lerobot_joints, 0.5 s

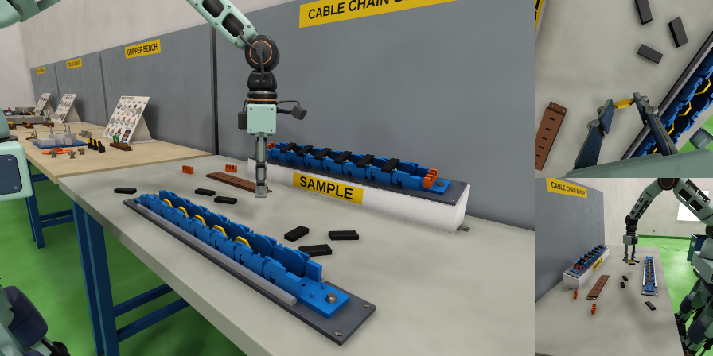R joints -7 47 -41 100 40 48 -6, 505 -189 85, 1 1 -100, -72 -70 -1, 45. Torso joints 426. Base. Camera 39 -666 282, 69 68 -26, 70 -71 2
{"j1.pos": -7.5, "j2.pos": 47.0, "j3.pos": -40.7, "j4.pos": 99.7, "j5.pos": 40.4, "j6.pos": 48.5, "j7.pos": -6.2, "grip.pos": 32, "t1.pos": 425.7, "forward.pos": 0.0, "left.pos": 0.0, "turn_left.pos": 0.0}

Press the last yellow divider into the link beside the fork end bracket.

{"j1.pos": 7.0, "j2.pos": 41.6, "j3.pos": -37.7, "j4.pos": 104.7, "j5.pos": 34.7, "j6.pos": 45.9, "j7.pos": -41.0, "grip.pos": 25, "t1.pos": 425.3, "forward.pos": 0.1, "left.pos": 0.0, "turn_left.pos": 0.0}
